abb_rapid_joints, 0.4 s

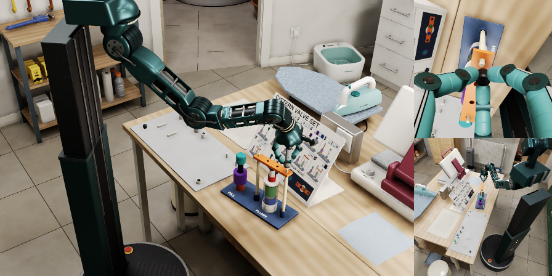R joints 11 43 67 28 -82 137, 644 -52 273, -1 1 -100, -81 -58 0, 12, tips 0 -15 152, 13 7 152, -12 7 152. Torso joints 836. Base. Camera 620 -1556 1431, -14 80 -58, 99 16 -1
MoveAbsJ [10.5,43.1,67.5,28.2,-81.9,137.3], vmax, fine, tool0;
g_MoveTo 12.2;
Set_thumb [0.0,-14.8,151.7];
Set_index [12.6,7.3,151.6];
Set_middle [-12.1,7.0,151.6];
Set_torso [836.0];
Set_base [0.0,0.0,0.0];

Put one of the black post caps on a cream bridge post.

MoveAbsJ [10.5,43.6,65.3,27.6,-79.5,137.0], vmax, fine, tool0;
g_MoveTo 0.0;
Set_thumb [0.0,-3.4,146.1];
Set_index [-1.4,-2.7,143.6];
Set_middle [1.9,-2.0,143.5];
